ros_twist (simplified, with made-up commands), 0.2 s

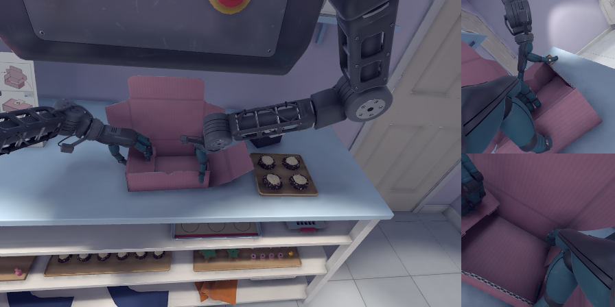R 223 -81 45, -14 10 -99, 99 -2 -14, 96, tips 15 -36 106, 21 130 107, 4 130 108, -13 131 105. L 251 114 60, 9 -32 -94, 1 95 -32, 55, tips 15 -13 124, 21 -83 125, 4 -83 125, -13 -82 122. Base. Camera -376 -10 624, 74 -21 -64, -16 -98 13

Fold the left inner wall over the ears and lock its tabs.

right_twist: {linear: {x: 0.000, y: 0.000, z: 0.000}, angular: {x: 0.00, y: 0.00, z: 0.00}}
right_gripper: {position: 0.096}
right_thumb: {thumb_x: 0.000, thumb_y: 0.000, thumb_z: 0.000}
right_index: {index_x: 0.000, index_y: 0.000, index_z: 0.000}
right_middle: {middle_x: 0.000, middle_y: 0.000, middle_z: 0.000}
right_ring: {ring_x: 0.000, ring_y: 0.000, ring_z: 0.000}
left_twist: {linear: {x: 0.001, y: 0.004, z: -0.020}, angular: {x: 0.14, y: 0.01, z: 0.04}}
left_gripper: {position: 0.052}
left_thumb: {thumb_x: -0.002, thumb_y: 0.036, thumb_z: 0.000}
left_index: {index_x: 0.004, index_y: -0.011, index_z: 0.000}
left_middle: {middle_x: 0.000, middle_y: 0.000, middle_z: 0.000}
left_ring: {ring_x: 0.005, ring_y: -0.018, ring_z: 0.000}
cmd_vel: {linear: {x: 0.000, y: 0.000}, angular: {z: 0.00}}
